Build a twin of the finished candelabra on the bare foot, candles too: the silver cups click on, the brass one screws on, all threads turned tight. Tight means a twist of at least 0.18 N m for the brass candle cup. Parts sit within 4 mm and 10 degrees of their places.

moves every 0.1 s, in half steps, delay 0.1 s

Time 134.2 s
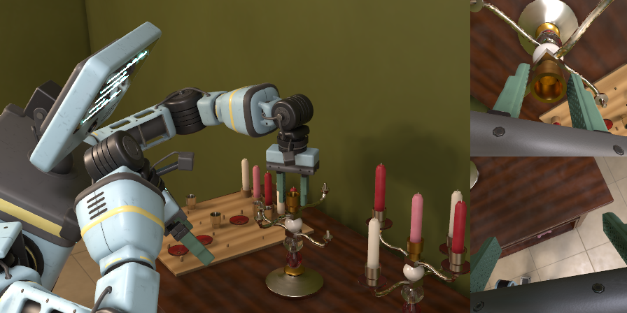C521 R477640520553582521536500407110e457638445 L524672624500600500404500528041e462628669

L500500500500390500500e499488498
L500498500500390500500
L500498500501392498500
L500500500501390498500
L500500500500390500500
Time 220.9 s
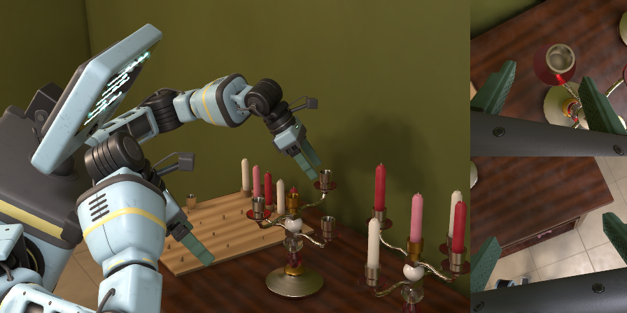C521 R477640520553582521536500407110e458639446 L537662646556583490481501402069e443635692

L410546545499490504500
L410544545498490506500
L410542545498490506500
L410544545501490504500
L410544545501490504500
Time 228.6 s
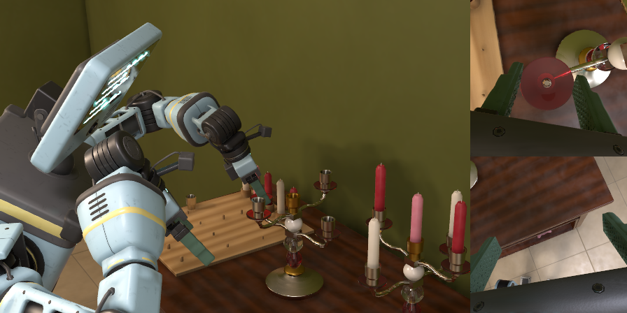C521 R477640520553582521536500407110e458638446 L508678645543590508519500402054e434637699

L500518500
L500510500
hold
hold
L500502500500500500515
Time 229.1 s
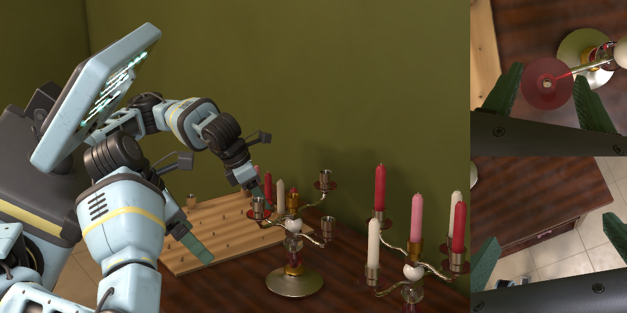C521 R477640520553582521536500407110e458638446 L508682645543590508519500402054e433638699

hold
hold
hold
L500494500
L499482502
L492470512498500499478
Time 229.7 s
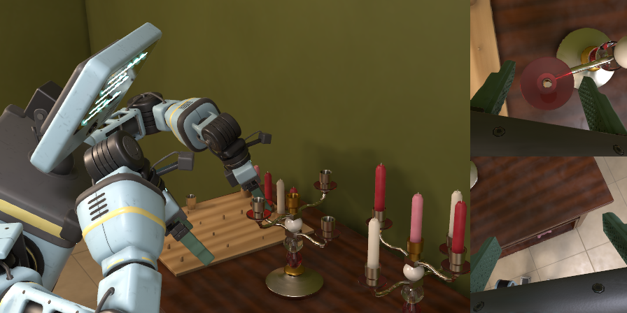C521 R477640520553582521536500407110e458639446 L507681645543590509519500402069e433638699

L481460530
L466470553
L457496573
L449516585
L446522587
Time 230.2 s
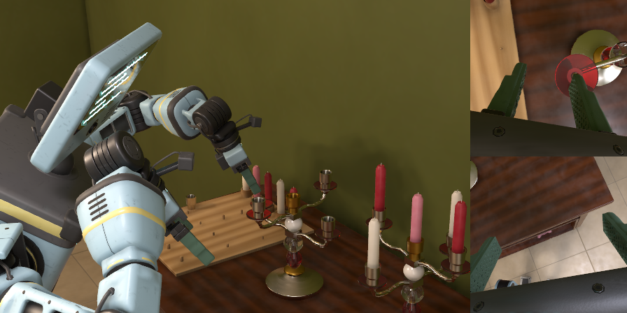C521 R477640520553582521536500407110e458639446 L501675656544590508519499402047e422639704

L447522585
L447522585
L446520587
L446520587
Re498500499 L446522587e416522495
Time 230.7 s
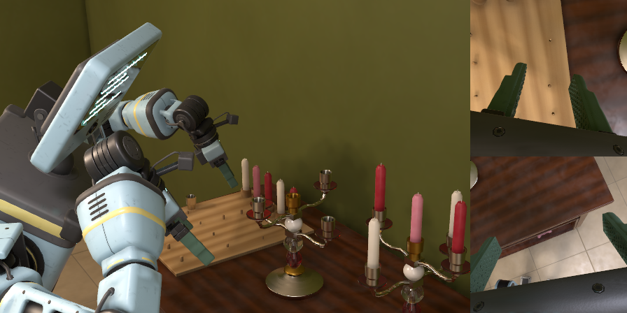C521 R477640520553582521536500407110e458639446 L487681680544590508519499402047e394645710

L447520585e420524488
L448520583e429520486
L449522585e432514485
L449528585e440512483
L450532583e447512483
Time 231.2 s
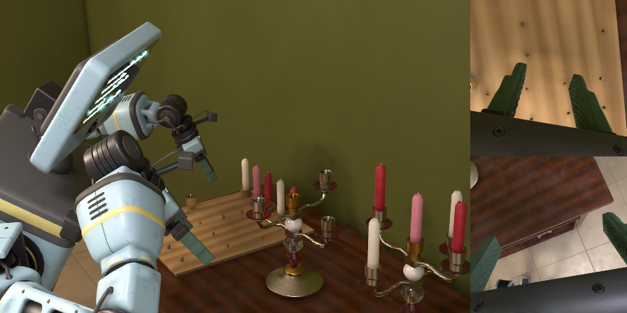C521 R477640520553582521536500407110e457638446 L472686704544590508519500402047e372651707

L451542580499500502500e455514483
L452554574e461510485
L461560564e470506487
L466562553e480510490
L477550537e488512492
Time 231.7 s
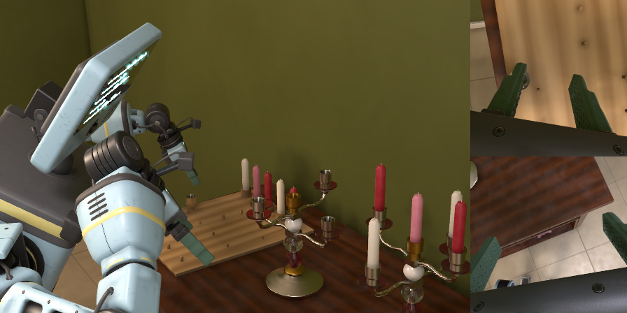C521 R477640520553582521536500407110e457638446 L460699725543590508519499402047e361654703

L485538525e493508496
L492522512e496498499
Le498500499
hold
hold
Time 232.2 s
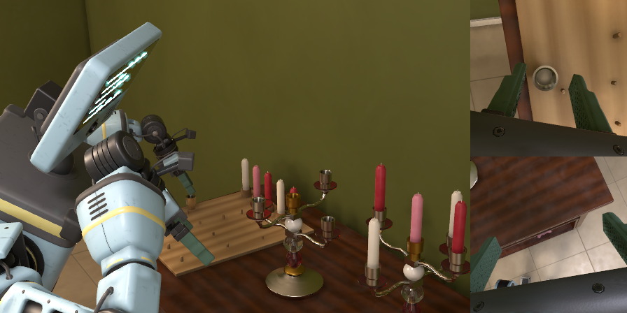C521 R477640520553582521536500407110e457638446 L456708731543590508519500402047e359655702

hold
L502512501
L501524502
L501536502
L500542500
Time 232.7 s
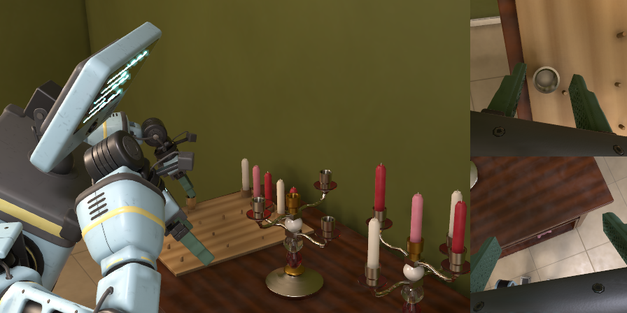C521 R477640520553582521536500407110e457638446 L456711731543590508519500402047e359655702

L500534500
L500522500
L500512500
hold
hold
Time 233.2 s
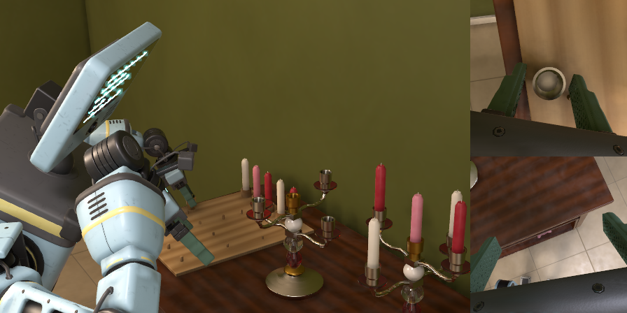C521 R477640520553582521536500407110e457638446 L456718731543590508519500402047e360655703

L498500499500500500472
hold
L500500500
Le502506501
hold
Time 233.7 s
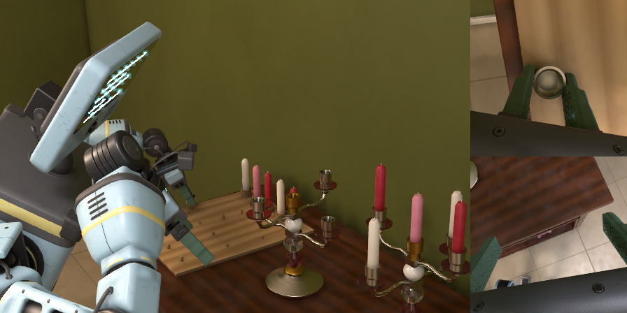C521 R477640520553582521536500407110e457638446 L456718731543590508519500402030e360655703

hold
hold
hold
hold
L501486498
L504472493
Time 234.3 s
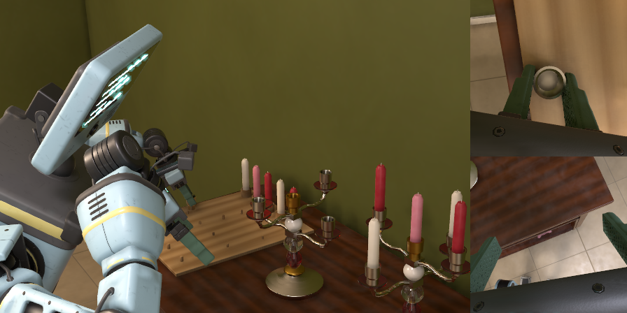C521 R477640520553582521536500407110e458639446 L456718731543590508519500402030e360656703

L514462471
L530454446e507494504
L539450428e519498507
L544450419e524496511
L545452415e535492514
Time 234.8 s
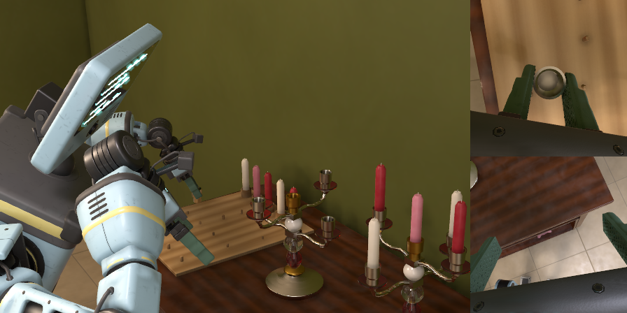C521 R477640520553582521536500407110e458638446 L463706718543590508519500402030e362654703

L545452413500500500500e543492516
L547450415e553490517
L547452414500500500500
L547452415
L545452413
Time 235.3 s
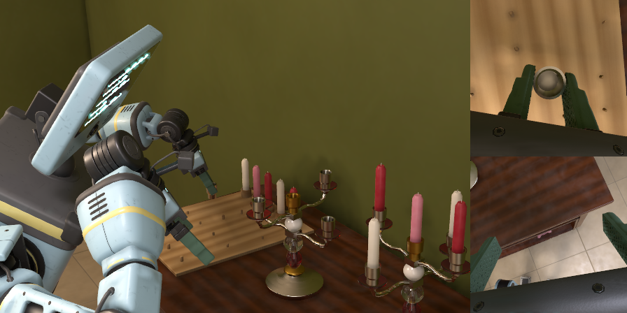C521 R477640520553582521536500407110e458639446 L475693694543590508519500402030e375652708

L545452413
L545452415
L545452415
L545450415
L547450415e600466483
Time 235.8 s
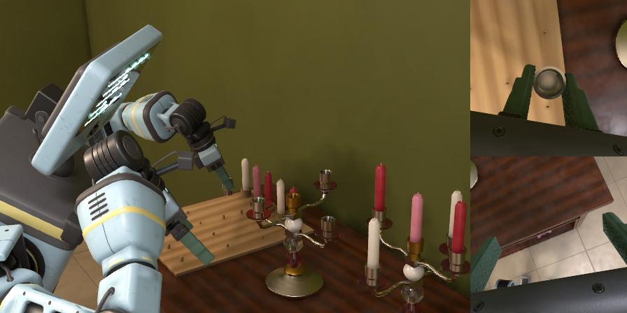C521 R477640520553582521536500407110e458639446 L487680670543590508519500402030e398646710

L547452415e600462476
L542460418501500498500e591464472
L537472429e577470470
L526492451e552484477
L514512473e527492487
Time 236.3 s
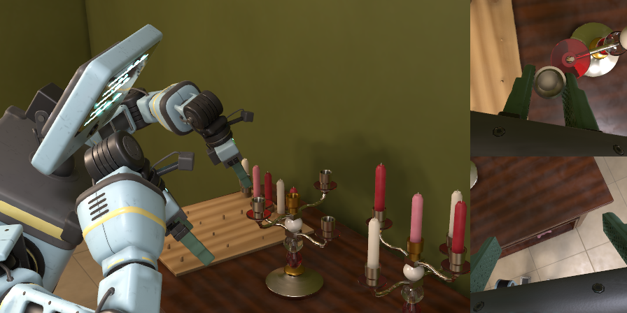C521 R477640520553582521536500407110e458638446 L498669649543590508519500402030e424636703

L505512489e510498494
hold
hold
L509500498
L518502495
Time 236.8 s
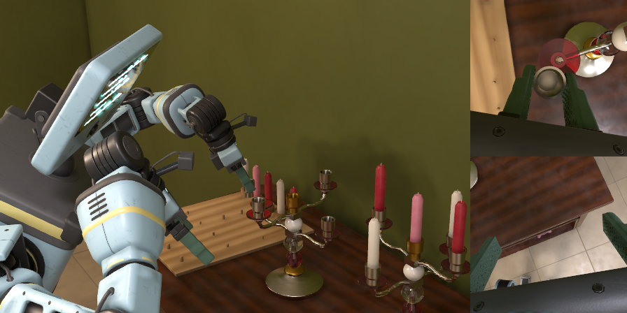C521 R477640520553582521536500407110e458639446 L499671647543590508519500402030e428636702

L532502490
L538504490
L527512493
L511518499
L502518501
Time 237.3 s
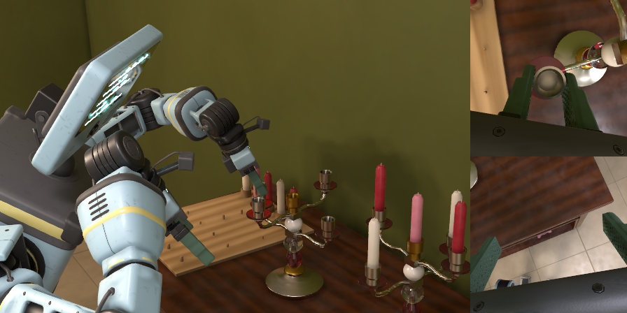C521 R477640520553582521536500407110e458639446 L507673645543590508519500402030e433636699

L500514500
L498510499
hold
hold
hold
L500512500
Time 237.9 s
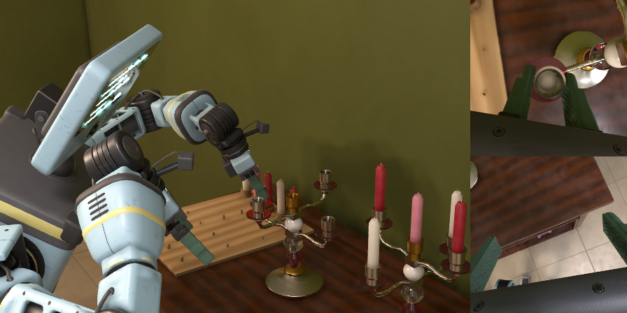C521 R477640520553582521536500407110e458639446 L507675645544589508519500402029e433637699

L500518500501500502500
L498520499
L498524499
L500524500
hold
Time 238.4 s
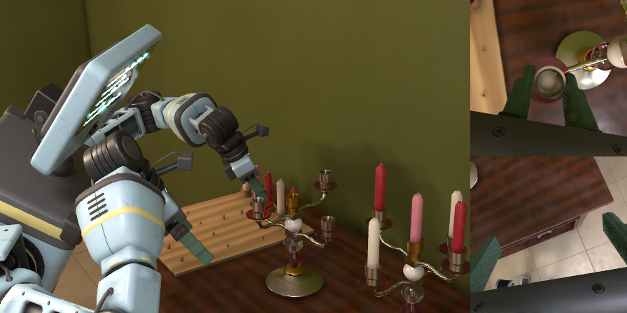C521 R477640520553582521536500407110e458639446 L507677645544589509519501402030e433637699

hold
L500510500
L500506500
L500500500
L500496500
hold
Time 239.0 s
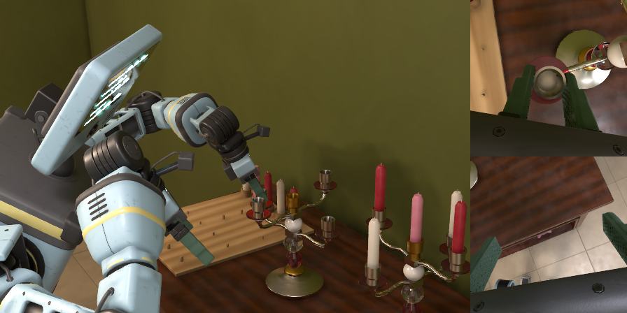C521 R477640520553582521536500407110e458639446 L507677645544590509519501402029e433637699

hold
L498496499501500498518
hold
hold
hold
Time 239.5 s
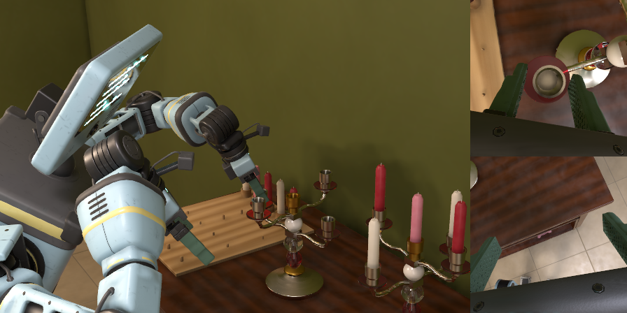C521 R477640520553582521536500407110e458638446 L507677645544589509519501402047e433637699

L500496500
L500484500
L503464505499500502489
L504442516499502502500
L508454538499504502500e481482507
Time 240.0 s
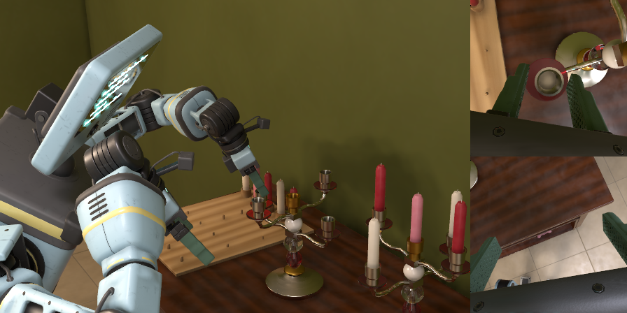C521 R477640520553582521536500407110e458639446 L507671645543590509519501402037e434636699

L514492568499508502500
L520524591499508504500
L520536597499508504500
L522536593499508502500
L520536591501508502500
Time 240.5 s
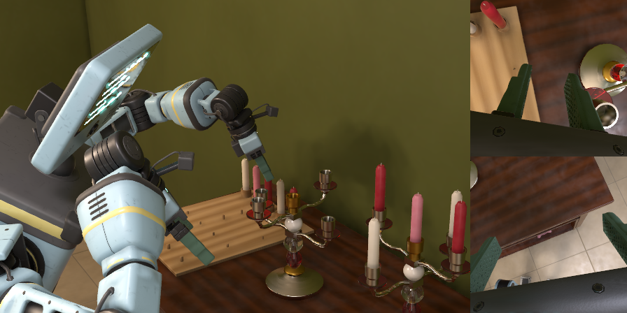C521 R477640521553582521536500407110e458639446 L512672666541591505512500401036e425638703

L520536593501508502500
L522534593499508502500
L522536593499508502500
L520536593499508502500
Re502500501 L519534586499508502500e507502498
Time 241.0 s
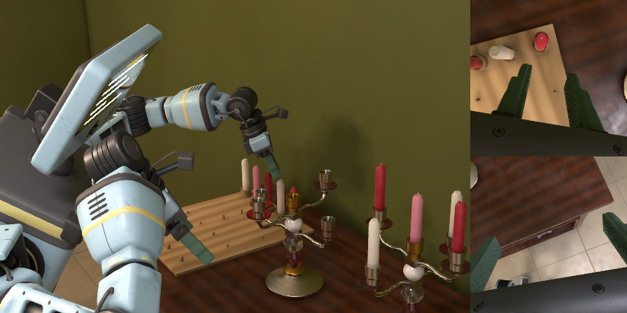C521 R477640520553582521536500407110e458638446 L518682692539592502504500400036e421642705

L518534578499508502500
L515532558501506502500
L507530533
L503518513500502500500
hold
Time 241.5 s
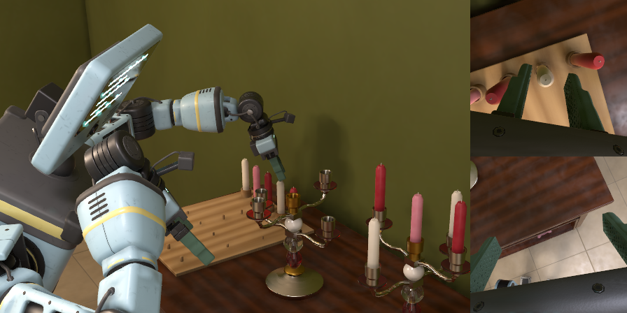C521 R477640520553582521536500407110e458639446 L522691708537593499499500400036e424644704

L499500502
hold
hold
L501512498
L501526498
L500540500
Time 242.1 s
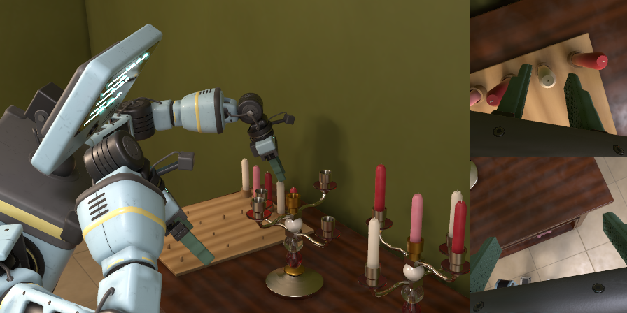C521 R477640520553582521536500407110e458639446 L522692708538593499498500400036e424644704

L500546500
L500540500
L500526500
hold
hold
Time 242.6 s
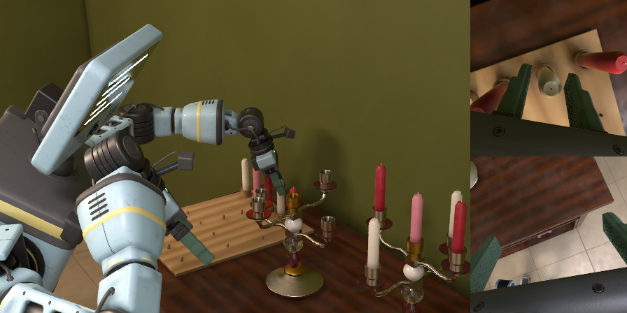C521 R477640520553582521536500407110e458639446 L522702708537593499498500400036e424647704

hold
L500500500500500500475
hold
hold
hold
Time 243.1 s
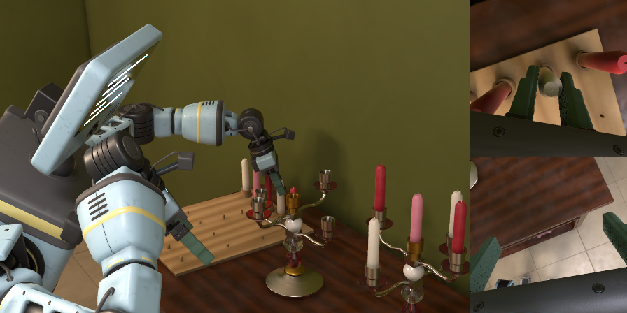C521 R477640520553582521536500407110e458639446 L522702708538593499498500400020e424647704

hold
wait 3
L500488500
L501470498
L501442496
L500420492
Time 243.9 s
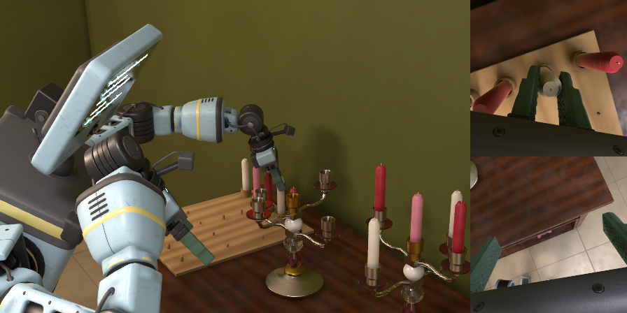C521 R477640520553582521536500407110e458639446 L522696708538593499498500400020e424646704

L504404478
Re502500501 L507400467e515466492
L508398458e520462489
L508398457e523462486
L508400457
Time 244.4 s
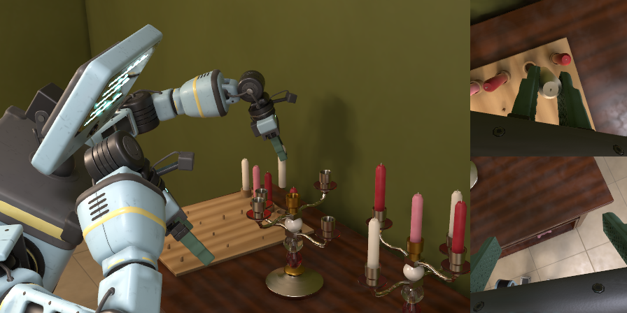C521 R477640520553582521536500407110e458639446 L523671700538593499498500400020e426639703

L508402457
L508404450
L509408444
L513418433
L514432421
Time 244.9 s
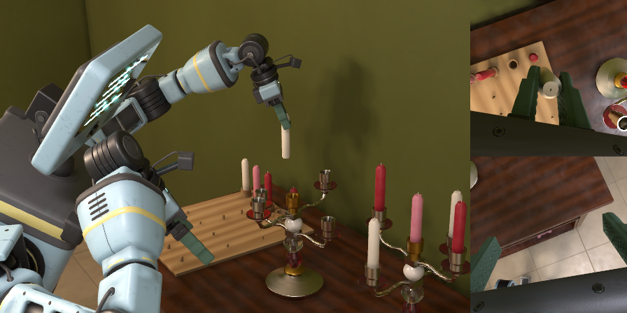C521 R477640520553582521536500407110e458639446 L525645686537593499498500400020e434629697

L516452407
L519472397
L519492395e533478466
L519506395501500498500
L518514393
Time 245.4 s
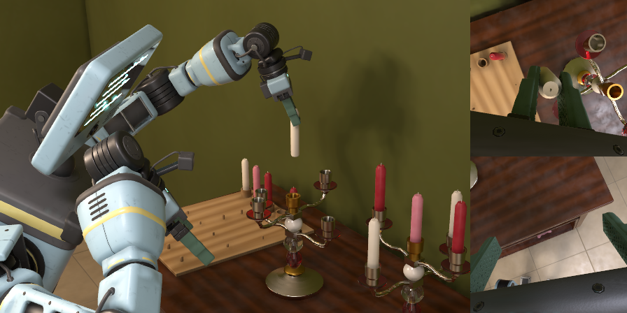C521 R477640520553582521536500407110e458639446 L530636659537593499498500400020e444621687

L518520393
L520520393
L520518393
L517518395
L517518397e537490442
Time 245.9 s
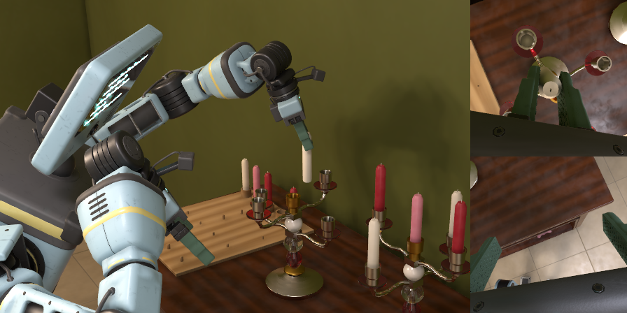C521 R477640520553582521536500407110e458639446 L534641630538593500498500400020e455619675

L517522403e533492443
L514522415
L510526443
L506522473
L501512490
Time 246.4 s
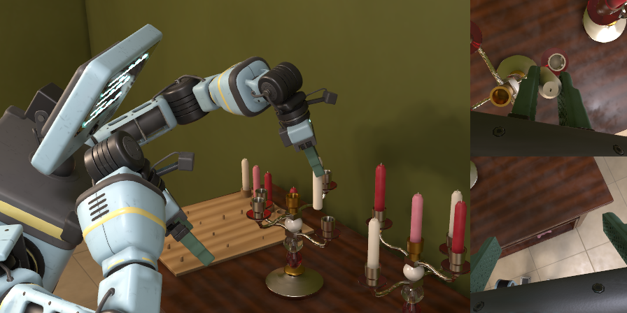C521 R477640520553582521536500407110e458639446 L538648608537593500498500400020e464618661

hold
L500500500
hold
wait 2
L510500493
L520500487
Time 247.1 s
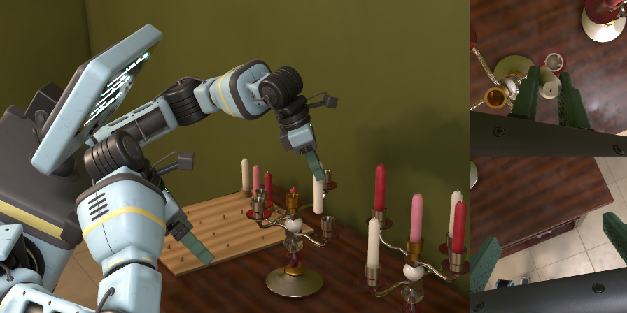C521 R477640520553582521536500407110e458639446 L538649607538593499498500400020e464619660

L524508482
L521516483
L513520489
L505520497
L500520500
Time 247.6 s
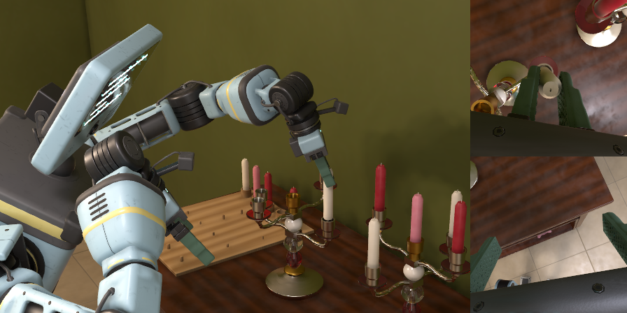C521 R477640520553582521536500407110e458639446 L543651604537593499498500400020e467620655

L499520502
L500520500
L500518500
L500510500
hold
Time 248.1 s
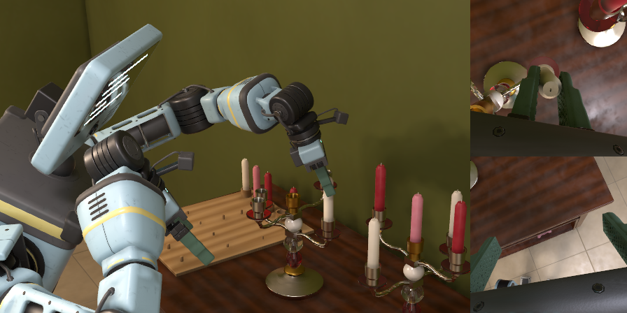C521 R477640520553582521536500407110e458639446 L543657604538593499498500400020e467623656

hold
L500502500500500500517
hold
hold
hold
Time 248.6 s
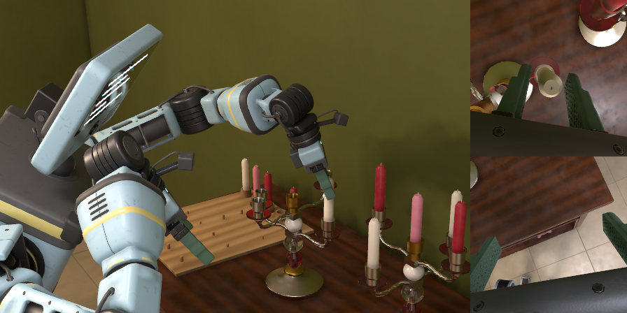C521 R477640520553582521536500407110e458639446 L543657604538593499498500400037e467623656

L500492500
L500480500
L498458506
L495436517
L486442542
L476474572
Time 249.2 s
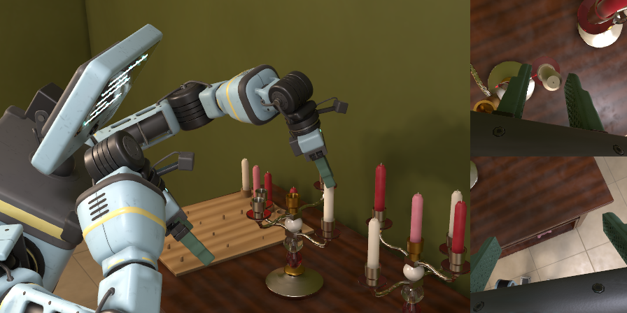C521 R477640520553582521536500407110e458639446 L543649605538593499498500400037e466620656

L469508595
L467526601
L467532601e452522582
L469532597e448520575
L468532599
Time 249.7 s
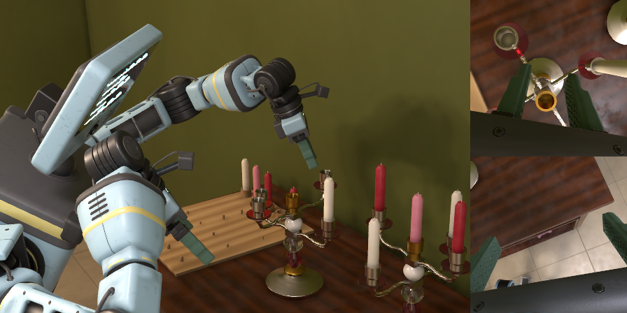C521 R477640521553582521536500407110e458639446 L535650630538593499498500400037e456623676

L467534601
L467534601
L467532601
L468532599
L468532599
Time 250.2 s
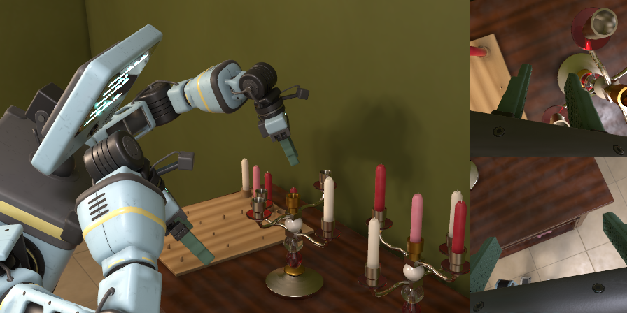C521 R477640520553582521536500407110e458639446 L526658657538592499498500400037e440631693

L468534599
L468534599e443520532
L467532601e444518528
L467532601e448516523
L466534598499500502500
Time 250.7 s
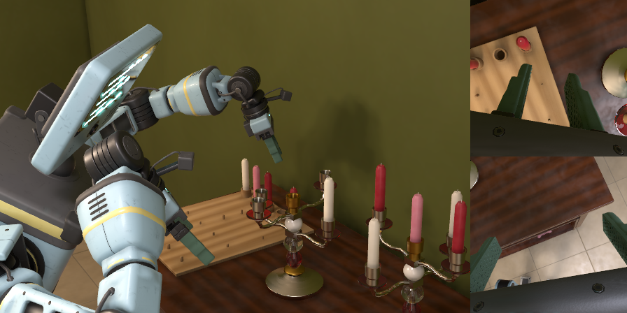C521 R477640520553582521536500407110e458639446 L518667685538592499498500400037e424638703

L469532597
L468532599
L468532599
L468532599
L467532597
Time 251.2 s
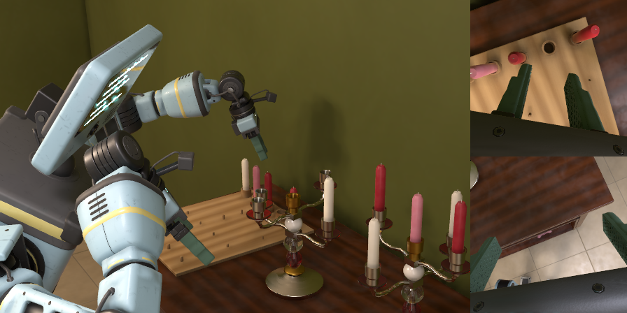C521 R477640520553582521536500407110e458639446 L509676713537593499498500400037e413642707

L466534600
L467532601
L469534595
L474534584
L480530565
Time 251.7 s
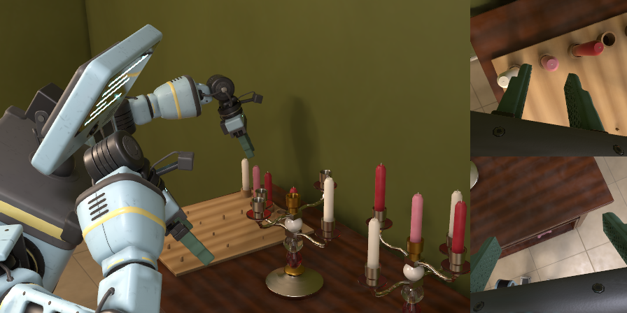C521 R477640520553582521536500407110e458639446 L500686740538593499498500400037e410645708

L486524542
L494516521
L498508508
hold
hold
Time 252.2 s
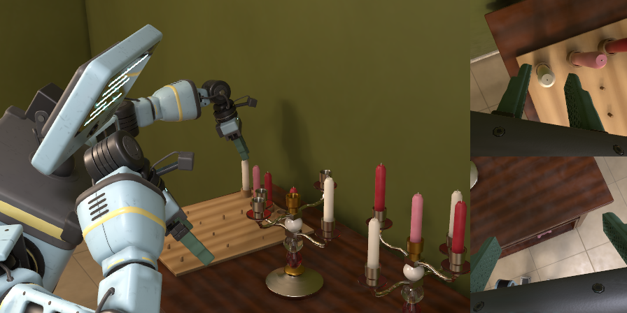C521 R477640520553582521536500407110e458639446 L497691750538593499498500400037e412646708

L501510498
L502524499
L502540501
L500548500
L500540500
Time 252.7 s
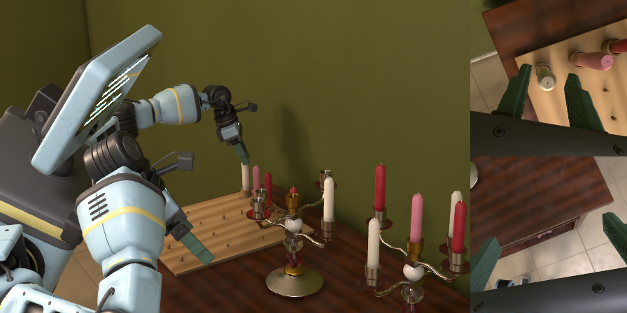C521 R477640520553582521536500407110e458639446 L497696750538593499498500400037e412647708

L500526500
L500512500
hold
hold
L500500500500500500475
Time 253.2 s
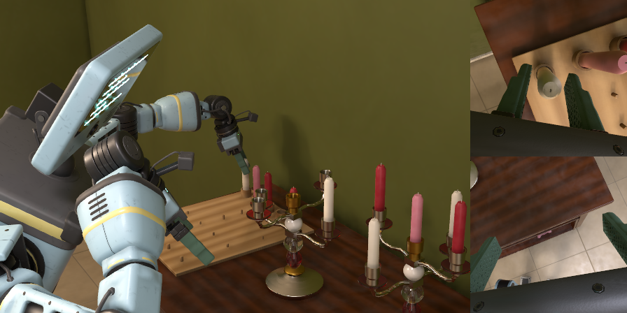C521 R477640520553582521536500407110e458639446 L497703750538593500498500400037e412648708

hold
hold
hold
hold
hold
L500486500
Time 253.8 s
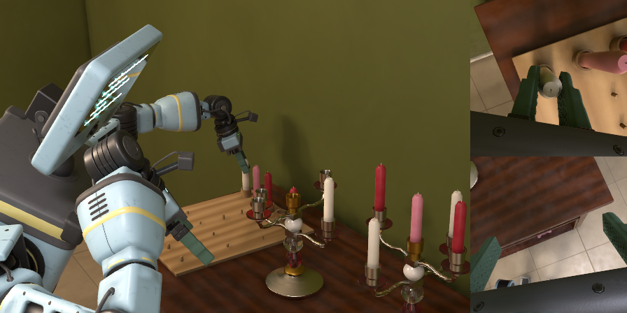C521 R477640520553582521536500407110e458639446 L497703750538593500498500400020e412648708

L501470498
L498444493
L497424482
L493420459
L489426435
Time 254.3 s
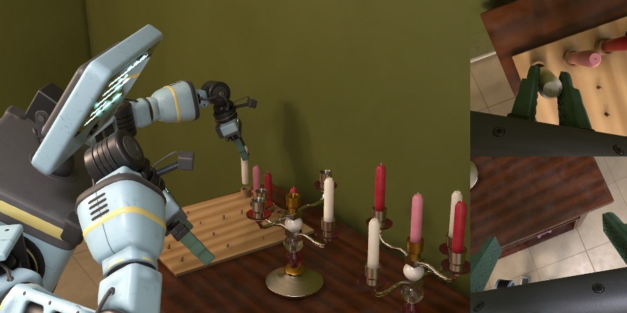C521 R477640520553582521536500407110e458639446 L497689747538593500498500400020e410646708

L487430421
L486432417
L486434415
L486436415
L487434413
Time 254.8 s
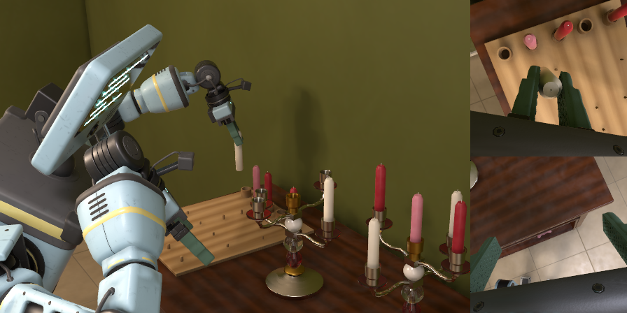C521 R477640520553582521536500407110e458639446 L493670725538593500498501400020e401644710

L487434413
L487434413
L487436413
L489442407e522482496
Re501498498 L492452404e522478496
